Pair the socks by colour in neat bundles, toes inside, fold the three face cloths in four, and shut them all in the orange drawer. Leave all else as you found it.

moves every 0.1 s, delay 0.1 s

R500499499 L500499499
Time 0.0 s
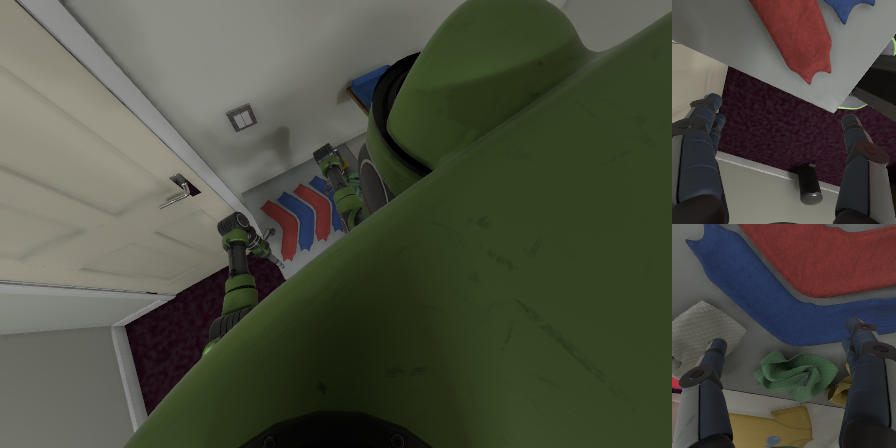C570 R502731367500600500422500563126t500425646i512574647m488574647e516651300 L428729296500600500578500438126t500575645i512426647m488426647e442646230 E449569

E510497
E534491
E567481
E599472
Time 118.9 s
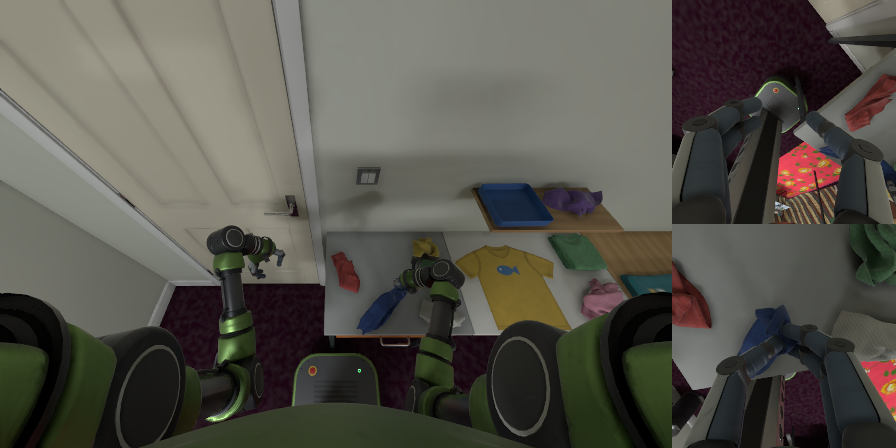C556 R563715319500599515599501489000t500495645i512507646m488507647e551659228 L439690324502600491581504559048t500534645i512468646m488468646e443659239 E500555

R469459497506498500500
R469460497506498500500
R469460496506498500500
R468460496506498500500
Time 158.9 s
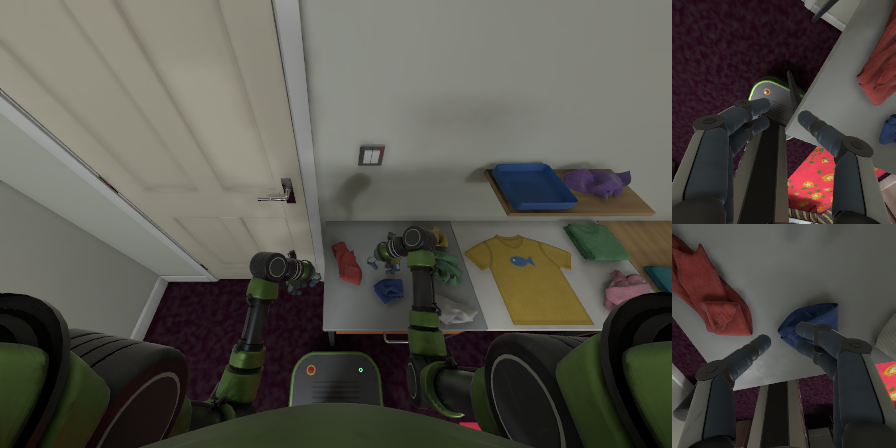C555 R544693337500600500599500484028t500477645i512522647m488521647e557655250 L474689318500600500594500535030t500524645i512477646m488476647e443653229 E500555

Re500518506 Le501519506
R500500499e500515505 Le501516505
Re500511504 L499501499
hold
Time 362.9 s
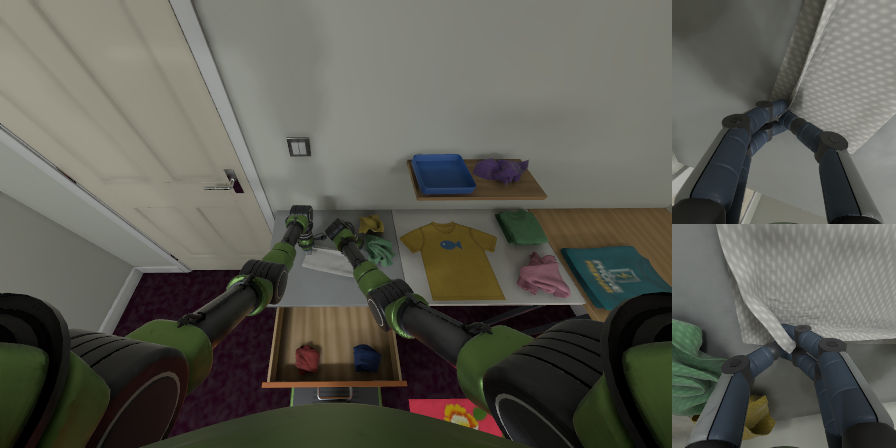C555 R514729371494599513400493506000t500502642i512502646m488497644e533643291 L468729379503597525506525403000t500502645i512496648m488498646e452637303 E500555

hold
Rt500522484i500478487m500483490 Lt500471480i500527484m500521488
Rt500512491i500487492m500493495 Lt500482487i500517489m500511492
Rt500491500i500506498m500512501 Lt500504497i500496497m500493499
Rt500476503i500516500m500520502 Lt500519500i500485499m500480501
Rt500473504i500519501 Lt500523502i500482499m500479502
Rt500470505i500524502m500522504 Lt500524502i500479500m500478502
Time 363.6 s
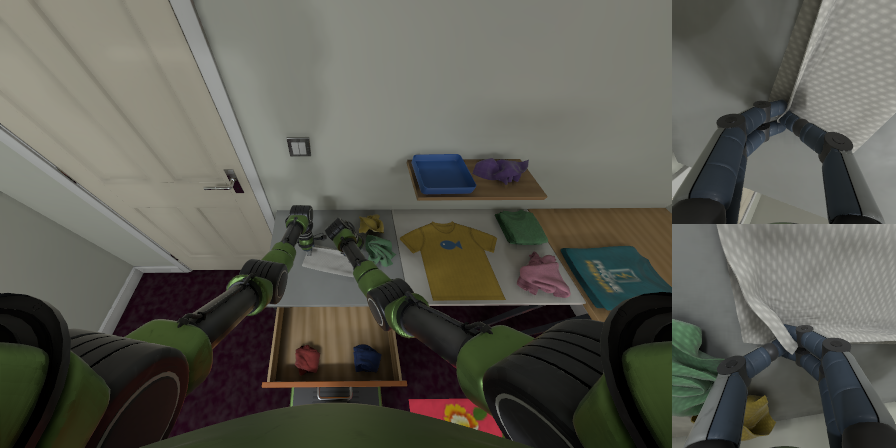C555 R514729372494599513400493506000t500494642i512509645m488505643e533643291 L468729379503597525506525403004t500511644i512490646m488489645e452637303 E500555

Rt500485502i500514501 Lt500511501i500489500m500491501
Rt500497500i500505500 Lt500508501i500496500m500498500
hold
Rt500503500i500498500
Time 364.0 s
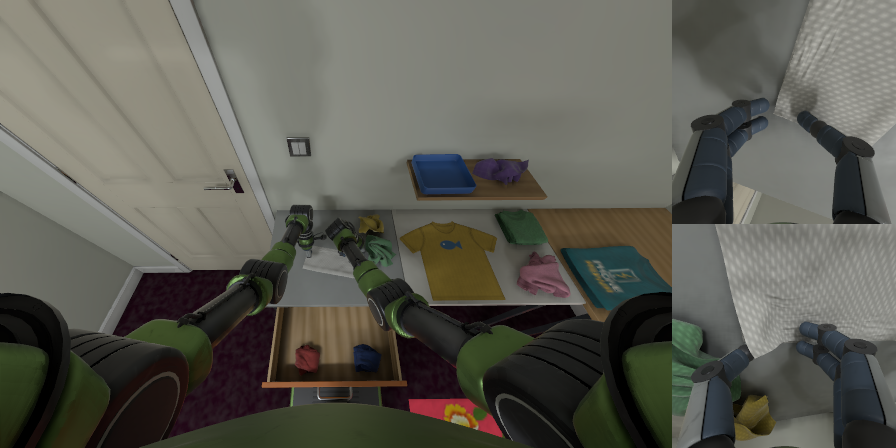C555 R514729372494599513400493506033t500473645i512525646m488522646e533643291 L468728379503597525506525403030t500524644i512476646m488476647e452636303 E500555

Rt500502500 Lt500505502
hold
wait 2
R502498504 L500496498501500500500t500505502
R504497509499500500500 L498490498502499499500
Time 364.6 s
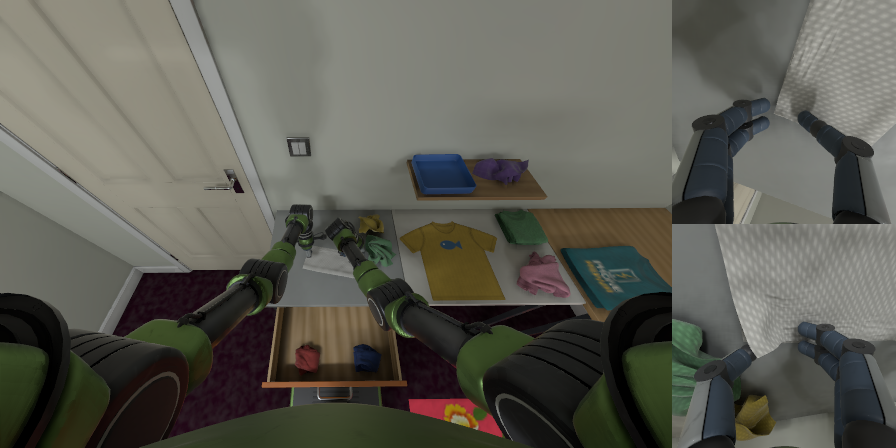C555 R514729372494599513400493506030t500476645i512523646m488523646e533643291 L468728379503597525506525403030t500524645i512477646m488477647e452637303 E500555

R506494513499501499500 L496483498504497498500
R507492514 L493476497507494496500t500501500
R506489512500501499500 L489473494509490494500t500497499
R506488509 L486471491510487493500t500496499
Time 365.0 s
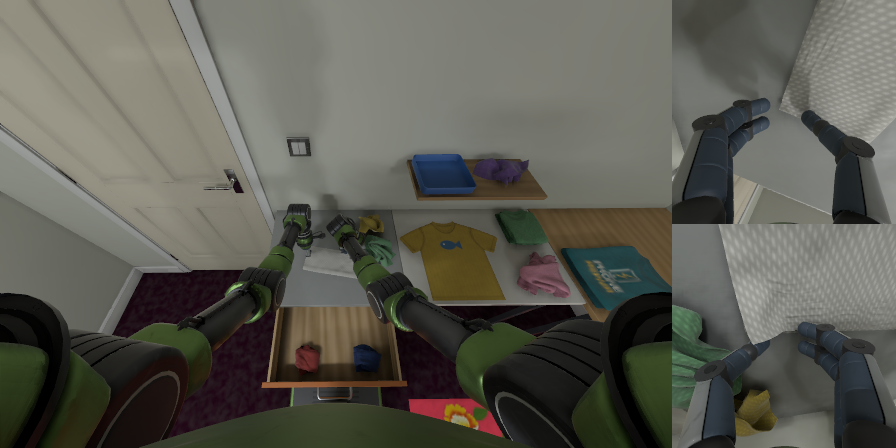C555 R515727376494599512400494507030t500476645i512523646m488523646e532640295 L466723379504595530510530405034t500528647i512477646m488477647e450643294 E500555

R506487505501502499500 L484472488510485491500
R505486502 L483473486509484490500
R504485499 L481475482508484489500
R503485495501501500500 L480476480506483488500
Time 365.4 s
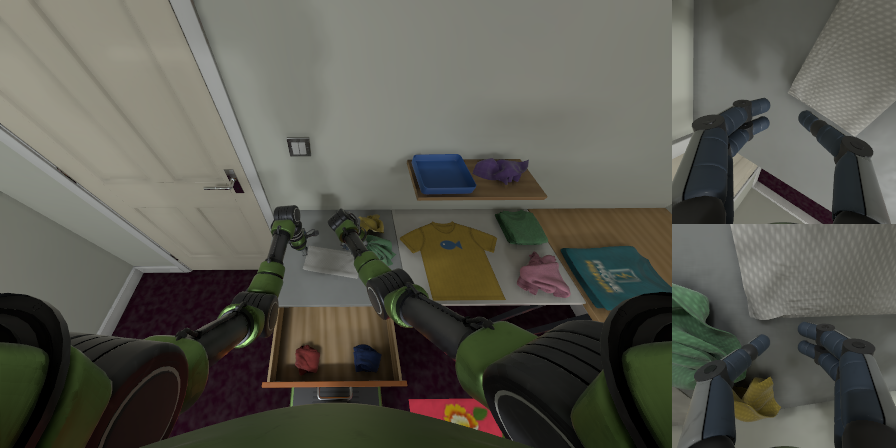C555 R517724378495599513401494508030t500476645i512523646m488523646e533640296 L462715376507591540526537411031t500525646i512477646m488477647e446649284 E500555

R503485492501501500500 L479477477505483487500
R502486490501502499500 L478477476504484487500
R502485490 L478477475504484487500
R502485490 L478477476504484487500
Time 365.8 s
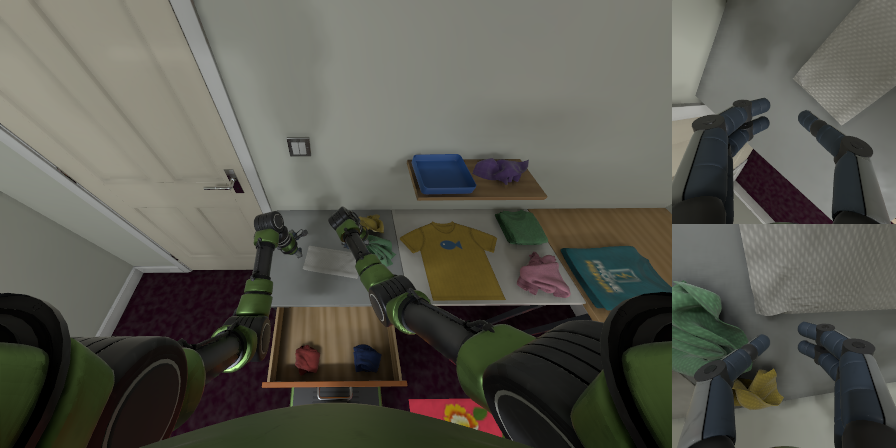C555 R518718376496599514401495510030t500476645i512523646m488523646e535643291 L454706369512587548550537421031t500525646i512477646m488477647e442654268 E500555

R503485490501501500500 L478478476504483487500
R503486490501501500500 L478479476504483487500
R502487488501502499500 L479479475504484487500
R502488486 L478479474503484486500
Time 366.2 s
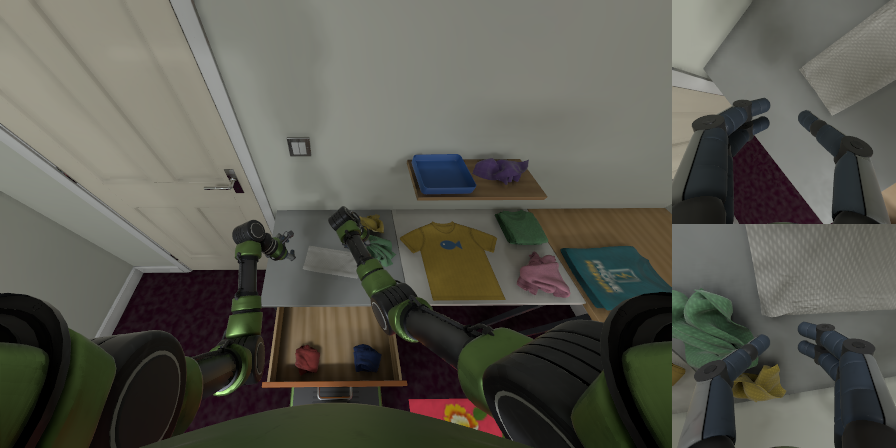C555 R519714373497599515401495511030t500476645i512523646m488523646e536646287 L447699362515583554569531434031t500525646i512477646m488477647e441656257 E500555

R501489482501502499500 L478480472502485486500
R501490480 L477481471501485485500
R501491479501502499500 L477482471501485485500
R501491479 L477482471500485485500
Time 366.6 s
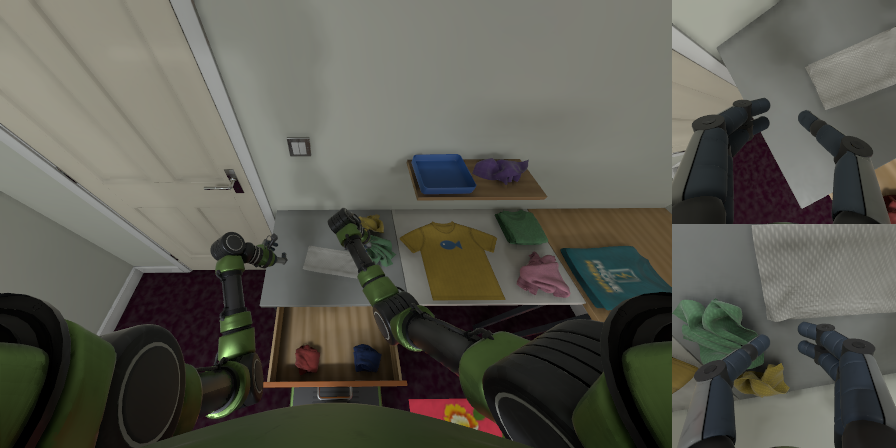C555 R519710368498599516401496513030t500476645i512523646m488523646e538648281 L440693353518579559583520448031t500525646i512477646m488477647e442657247 E500555

R501492479501502499500 L478483472500485485500
R501493480 L480484474500486486500
R500494484 L484487478500489489500
R500495487500501499500 L488490484500492492500
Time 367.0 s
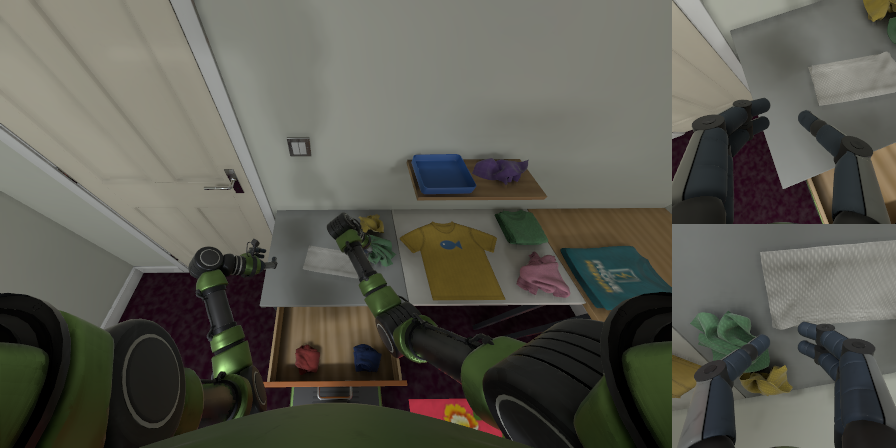C555 R519708362499599517401497515030t500476645i512523646m488523646e539651276 L432687345521575562593505463031t500525646i512477646m488477647e446657241 E500555

L493494490
hold
hold
hold
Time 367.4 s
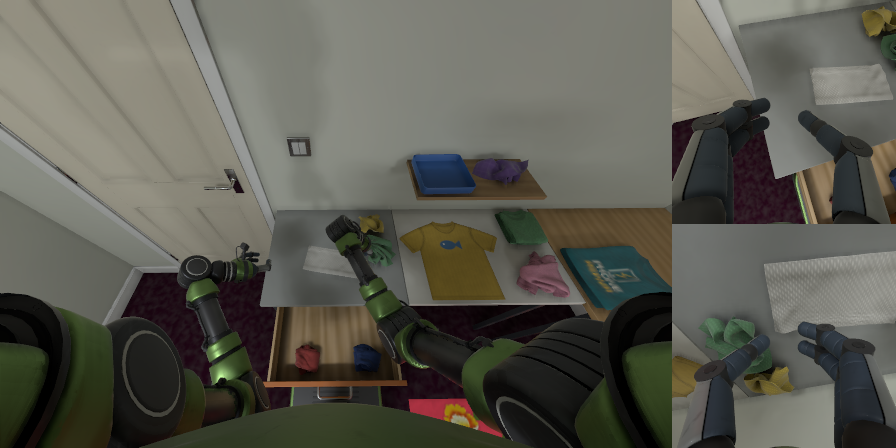C555 R519707360500599517401498516030t500476645i512523646m488523646e539651275 L430686342522574563595500467031t500525646i512477646m488477647e447657240 E500555

hold
R501502498 L500501499
R501508499e500509500 L500508499e500509500
R501517499e500518500 L500517499e500518500
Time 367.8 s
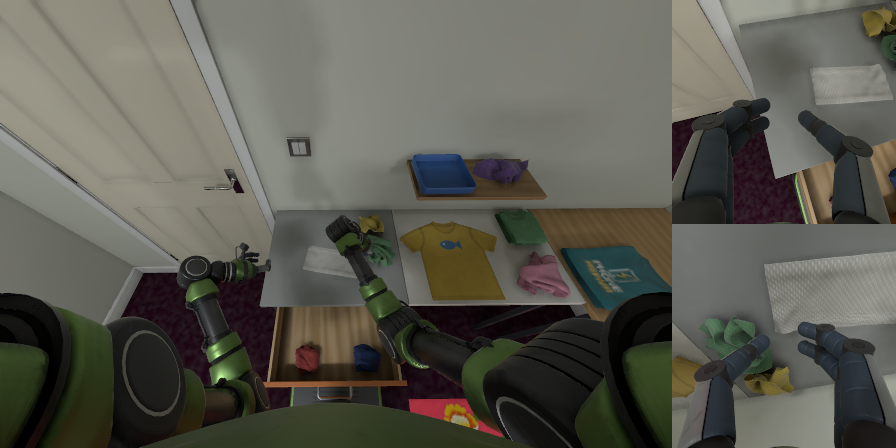C555 R519708359500599517401498516030t500476645i512523646m488523646e539652275 L430686342522574563595500468031t500525646i512477646m488477647e447657240 E500555

R501525499e500525500 L501525499e500525500
R500527499e500527500 L501527499e500527500
R500524499e500526500 L501524499e500526500
R500516499e500519500 L500516499e500519501
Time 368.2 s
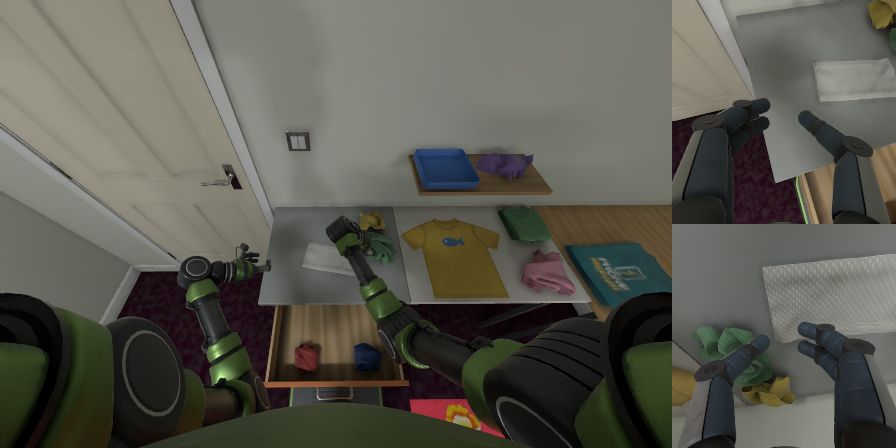C555 R520710359500599517401498516030t500476645i512523646m488523646e540654274 L431689341522574563594500467031t500525646i512477646m488477647e448659239 E500555

L500507499
hold
hold
hold
R500503500499500500500
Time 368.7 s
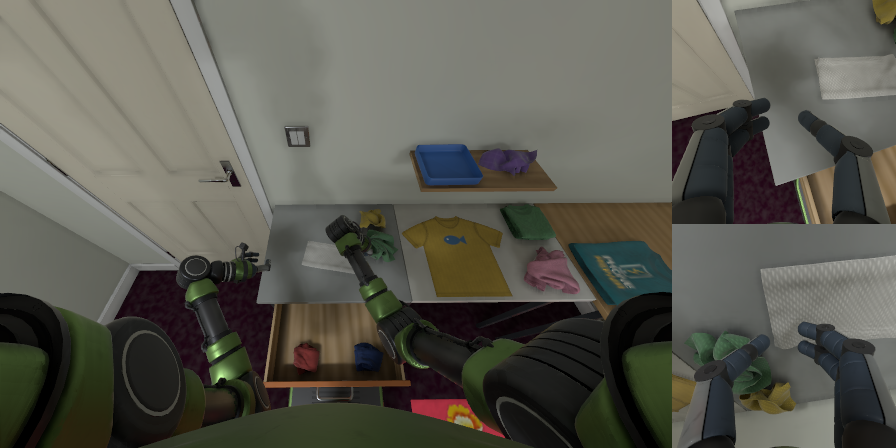C554 R521705360500599517401498516030t500476645i512523646m488523646e540649276 L431684343522574563594500467031t500525646i512477646m488477647e448655241 E500555

R500506500498500501500t500506498i500496499m500496499
R499510500495500501500t500502500i500498500m500498500
R498513500493500501500t500506498i500495499m500495499
R498515500491500500500t500499501i500500501m500500501
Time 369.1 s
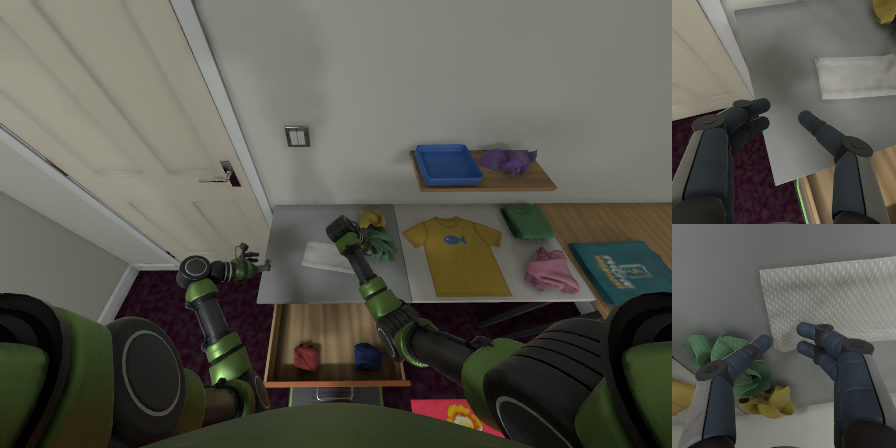C554 R521707360500599515401498516025t500479644i512521646m488521646e540649277 L431684343522574563594500467031t500525646i512477646m488477647e448655241 E500555

R498516501491500500500t500505499i500496499m500496499
R498516500492499500500t500498502i500501501m500502501
R499515500494499500500t500498501
R499513499495500500500
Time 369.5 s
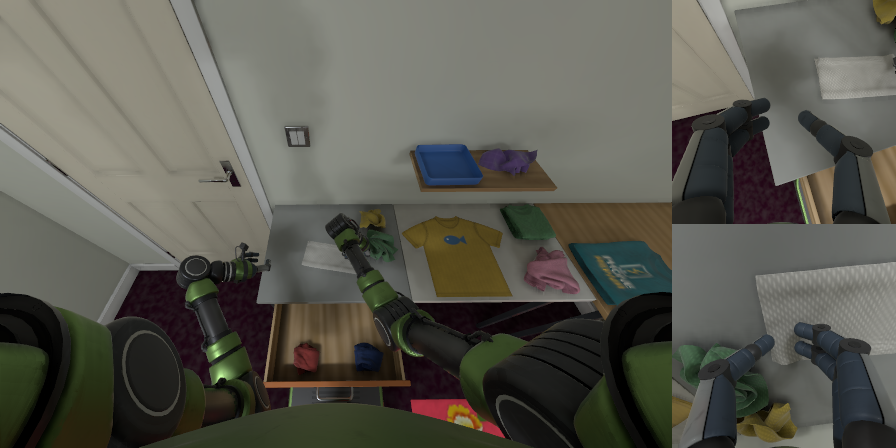C554 R520713361500600504401499516022t500480645i512520646m488519646e538646284 L431684343522574563594500467031t500525646i512477646m488477647e448655241 E500555

R500511499i500501500
hold
hold
hold
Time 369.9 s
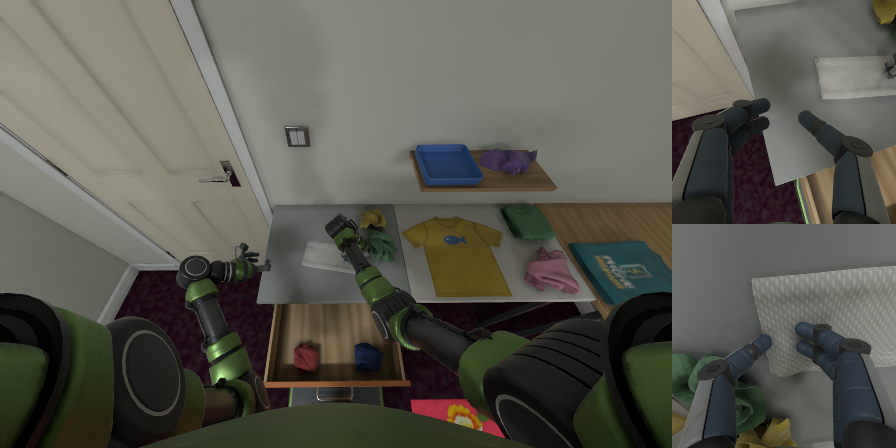C554 R519716360500600500401500516026t500478646i512521647m488521647e537645285 L431684343522574563594500467031t500525646i512477646m488477647e448655241 E500555

hold
Rt500504500i500496500m500495500
R501501499t500505500i500495500m500494500
hold
R501502499t500505500i500495500m500494500
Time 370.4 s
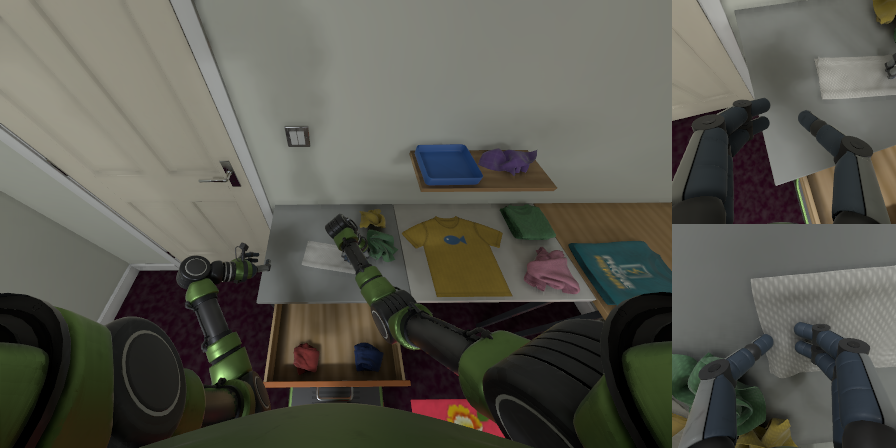C554 R519716361500600500401500516019t500481645i512518647m488517647e537645286 L431684343522574563594500467031t500525646i512477646m488477647e448655241 E500555

Rt500505500i500495500m500494500
Rt500505500i500495500m500494500
Rt500505500i500495500m500494499
R500501499t500505500i500495500m500493499
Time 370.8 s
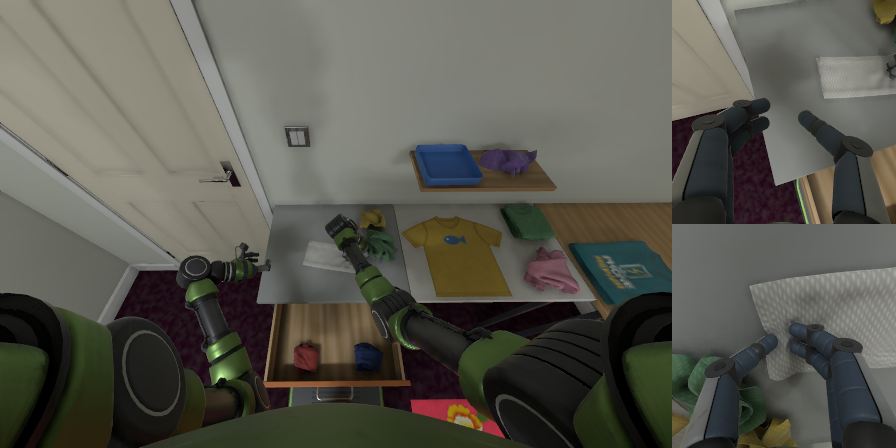C554 R520716361500600500401500516011t500485645i512513647m488513647e537645286 L431684343522574563594500467031t500525646i512477646m488477647e448655241 E500555

Rt500505500i500495500
R500502499t500505500i500494500m500495500
Rt500505500i500494500m500495500 L501499499
Rt500505500i500494500m500495500
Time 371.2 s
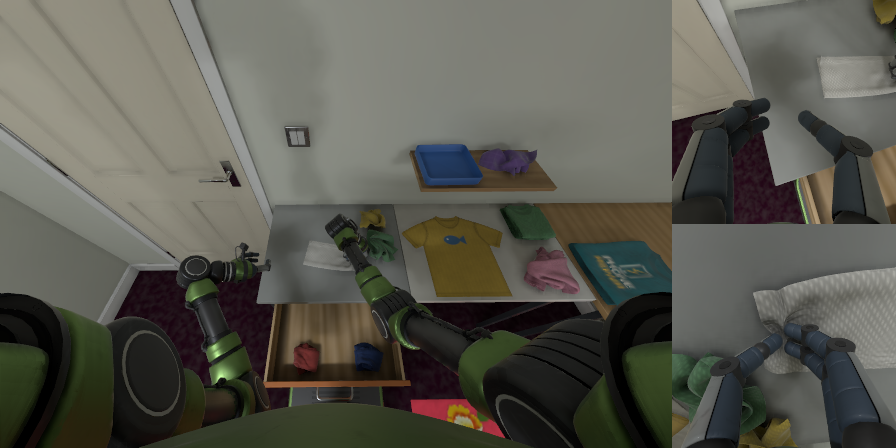C554 R519716361500600500401500516000t500491646i512507647m488506647e537645286 L431684343522574563594500467031t500525646i512477646m488477647e448655241 E500555

Rt500505500i500494500m500494500
R501502498t500506497i500495497m500494497
R501502498t500519490i500486492m500484492
Rt500529482i500478487m500476486
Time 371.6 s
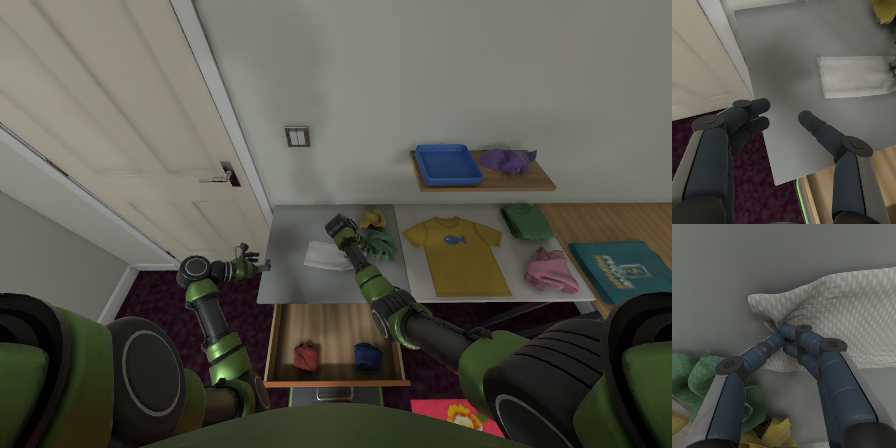C554 R519716361500600501401500516000t500492646i512502647m488505648e537645286 L431684343522574563594500467031t500525646i512477646m488477647e448655241 E500555

Rt500531480i500477487m500473485
Ri500480488
hold
hold
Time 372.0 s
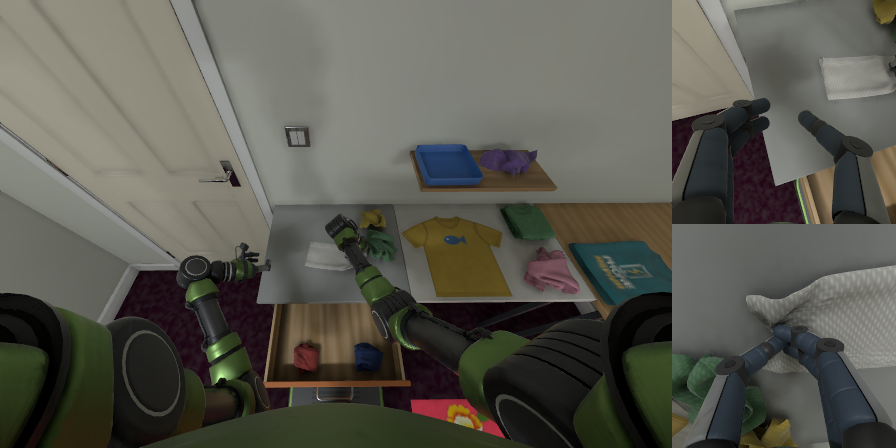C554 R519716361500600501401500516000t500495645i512497644m488505647e537645286 L432684343522574563594500467031t500525646i512477646m488477647e448655241 E500555

hold
R501502499
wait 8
R500498498
R498494498502500501500
R496489499504500501500
R495484499507500502500
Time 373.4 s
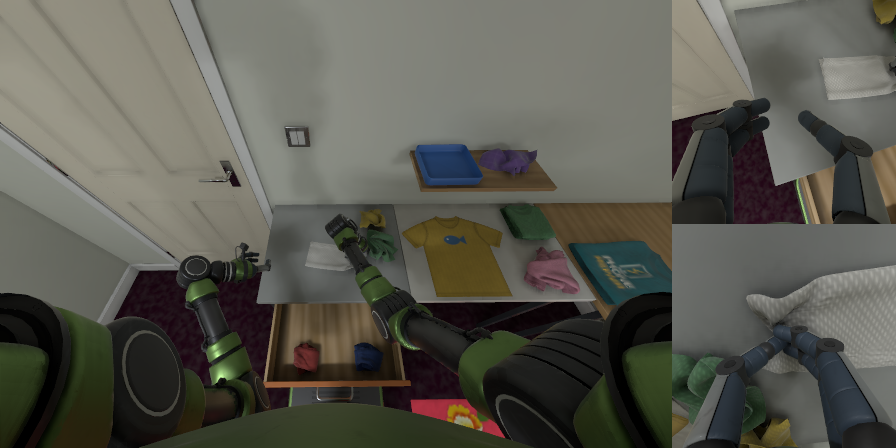C554 R519716361500600501401500516000t500495645i512498644m488505647e537645285 L431684343522574563594500467031t500525646i512477646m488477647e448655241 E500555

R493481499508500502500
R491480499508500502500
R488479501508500503500
R487480501508500504500
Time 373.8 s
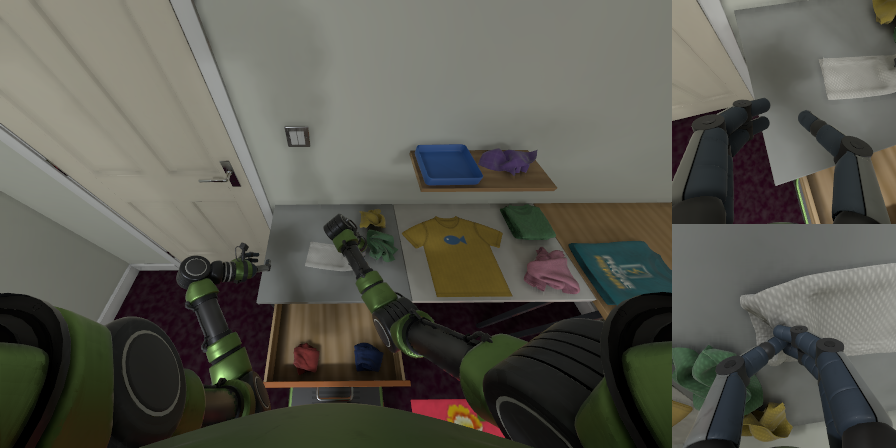C554 R517711361498600509401496516000t500495645i512497644m488505647e538647281 L431684343522574563594500467031t500525646i512477646m488477647e448655241 E500555

R485482501508500504500
R484483501508499504500
R483484501508499504500
R482485501507500504500
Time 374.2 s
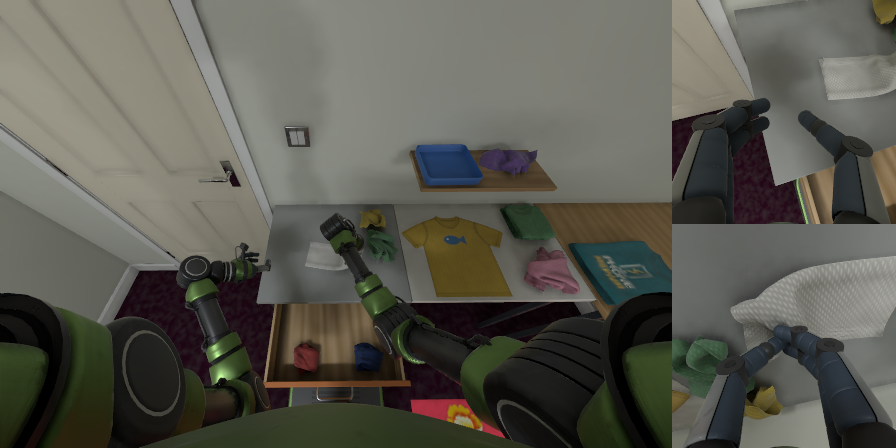C554 R512705362494598518402491515000t500495645i512497644m488505647e538648278 L431684343522574563594500467031t500525646i512477646m488477647e448655241 E500555

R481487501506500504500
R479490502504500504500
R480492502503500504500
R481494502503500503500
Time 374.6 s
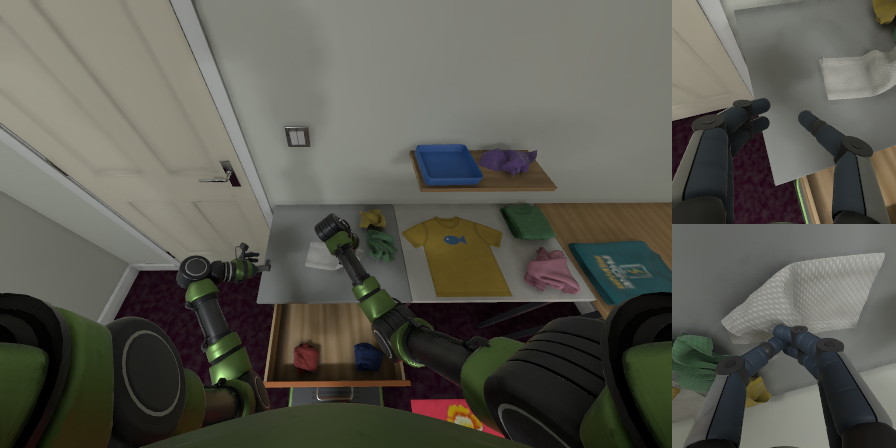C554 R505700363489596525402485514000t500495645i512497644m488504647e537648277 L431684343522574563594500467031t500525646i512477646m488477647e448655241 E500555

R484495501
R487496501502500502500
R492497500
hold
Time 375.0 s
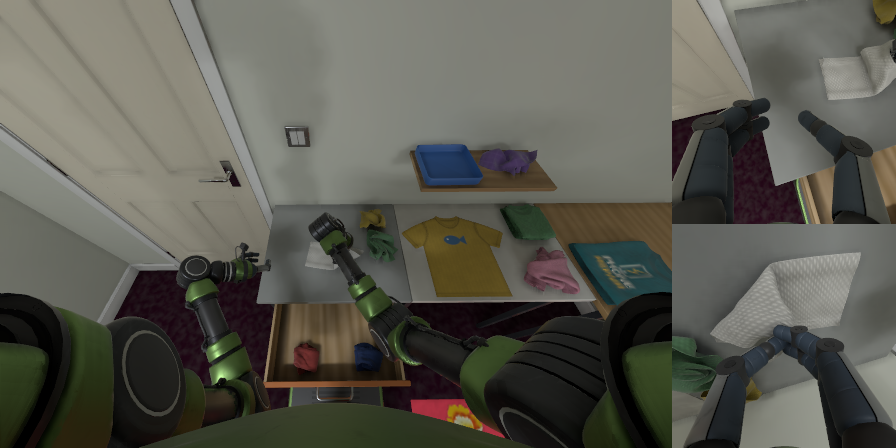C554 R500699363487595527402483514000t500495645i512497644m488504647e535648277 L431684343522574563594500467031t500525646i512477646m488477647e448655241 E500555

hold
hold
hold
R497500500
R494502501499499500500
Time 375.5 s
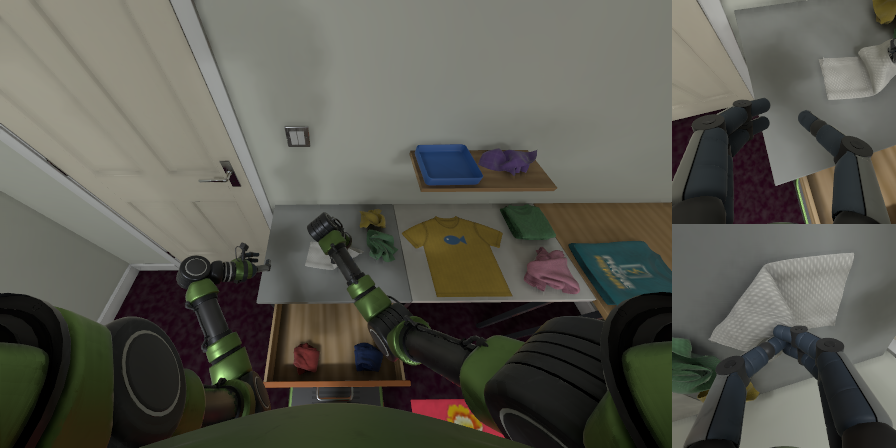C554 R498699364486595527403482514000t500495645i512497644m488504647e535648278 L431684343522574563594500467031t500525646i512477646m488477647e448655241 E500555

R489503501498499501500
R486505502
R483506502497500501500
R482507503497500501500
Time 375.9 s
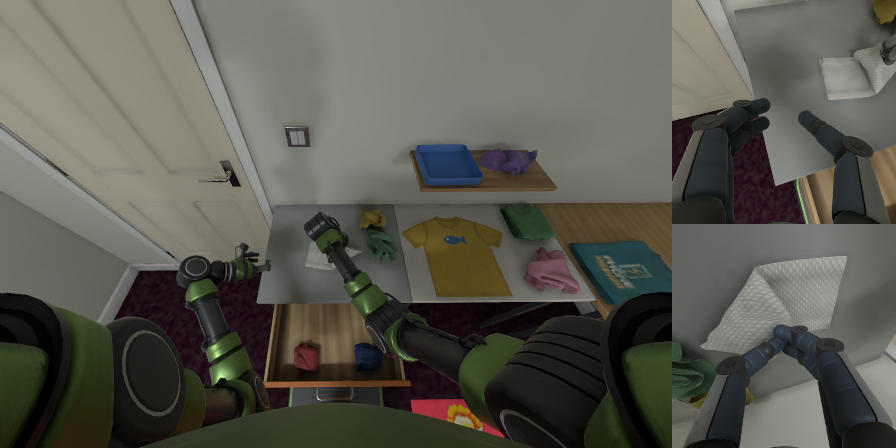C554 R495700364485596526403482514000t500495645i512497644m488504647e533647279 L431684343522574563594500467031t500525646i512477646m488477647e448655241 E500555

R481508503497499502500
R481509503496499502500
R481510502496499502500
R482511502496499502500
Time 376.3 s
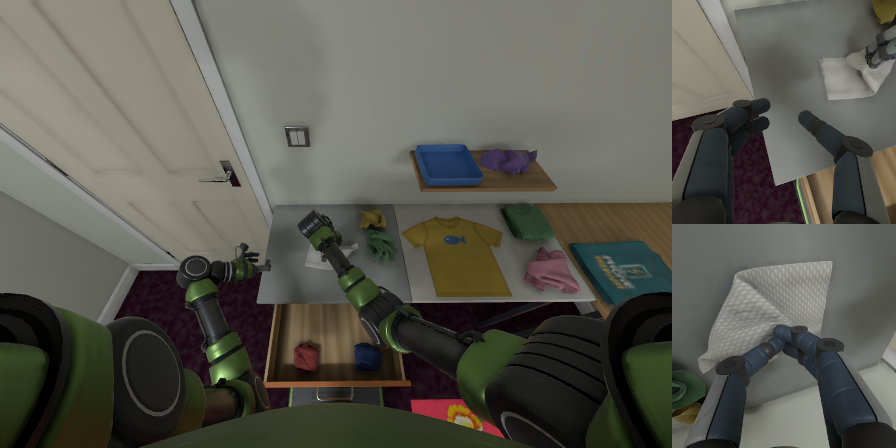C554 R488703366484596521403480514000t500495645i512497644m488504647e528643285 L432684343522574563594500467031t500525646i512477646m488477647e448655241 E500555

R483512502496499502500
R485511502496500502500
R488509501496500501500
R491506501
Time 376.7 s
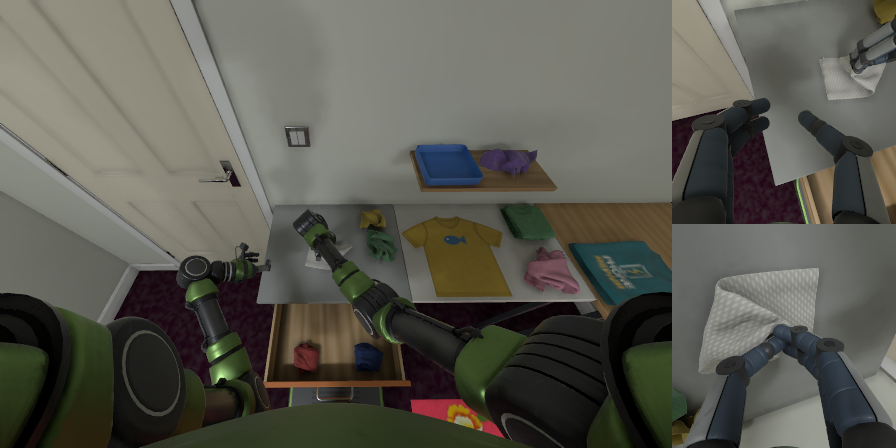C554 R483707366482597517403479514000t500495645i512497644m488505647e526640288 L432684343522574563594500467031t500525646i512477646m488477647e448655241 E500555

R494504500
hold
hold
hold
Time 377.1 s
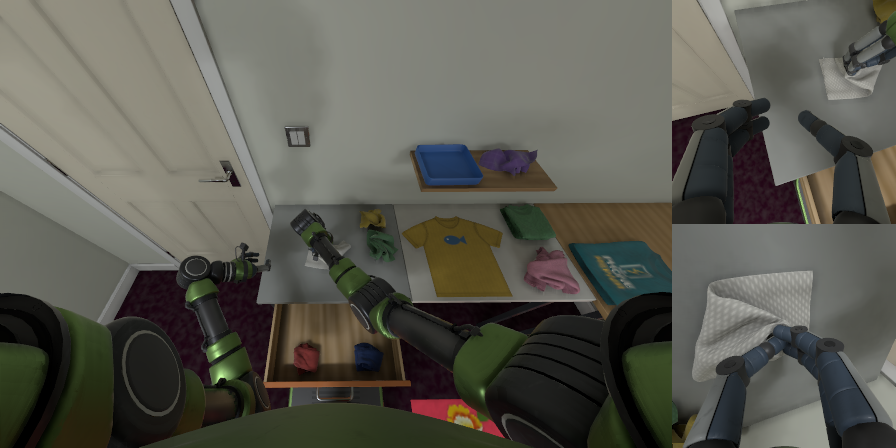C554 R481708366482597515403480514000t500495645i512497644m488505647e523638291 L432684343522574563594500467031t500525646i512477646m488477647e448655241 E500555

hold
R505497498
R509494497501500500500
R513490496503501500500
R517488496504501499500
R520486496505501499500
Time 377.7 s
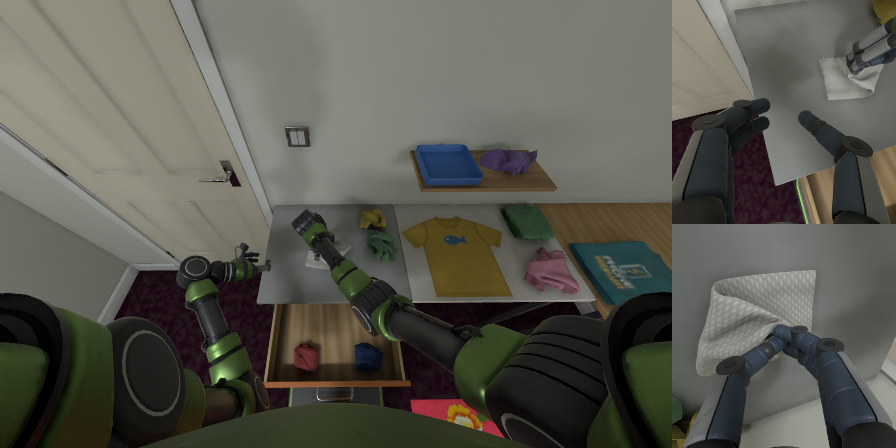C554 R483707366482597517403479514000t500495645i512497644m488505647e526641288 L432684343522574563594500467031t500525646i512477646m488477647e448655241 E500555

R523485495506501498500
R524486494506501498500
R525487494505501498500
R526489494504500498500
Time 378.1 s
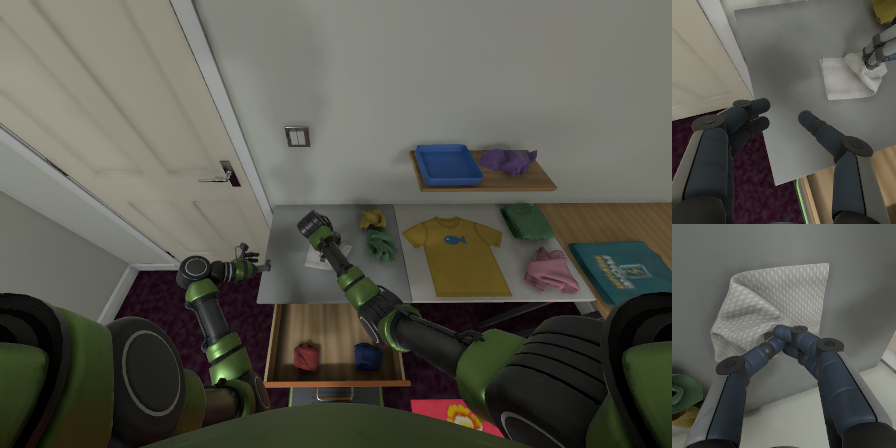C554 R489703365484596522403480514000t500495645i512497644m488504647e530644283 L432684343522574563594500467031t500525646i512477646m488477647e448655241 E500555

R527491494504500498500
R527494494503500498500
R528497494501501497500
R528501494499501497500
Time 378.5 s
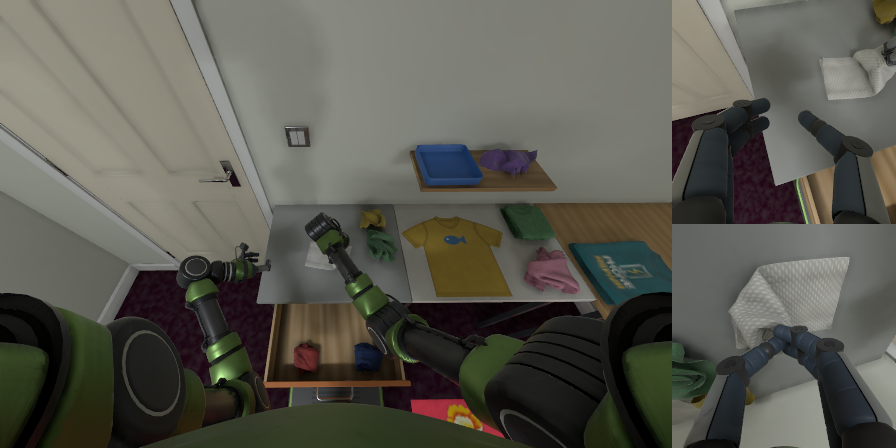C554 R499700363486595527403482514000t500495645i512497644m488504647e536648277 L432684343522574563594500467031t500525646i512477646m488477647e448655241 E500555

R527504494497500497500
R527507494496500496500
R526509495495500496500
R525511496494500496500
